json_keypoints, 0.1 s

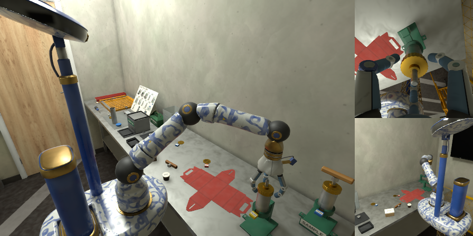R 472 -357 227, 0 -1 -100, -84 -55 1, 68, tips 0 -42 146, 37 21 147, -36 21 146. Base. Camera -135 -626 789, 53 75 -40, 81 -58 -2
{"arm": {"points": [473.0, -356.1, 347.1, 509.3, -333.0, 226.7, 435.5, -381.1, 227.4], "thumb": [0.0, -42.0, 146.2], "index": [37.1, 20.7, 146.7], "middle": [-36.2, 20.8, 146.5]}, "base": [0.0, 0.0, 0.000]}

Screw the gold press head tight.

{"arm": {"points": [473.5, -357.0, 347.8, 494.3, -318.2, 227.7, 450.6, -395.7, 228.0], "thumb": [0.0, -42.3, 146.3], "index": [37.2, 20.8, 146.8], "middle": [-36.0, 20.7, 146.5]}, "base": [-0.1, -0.1, 0.000]}
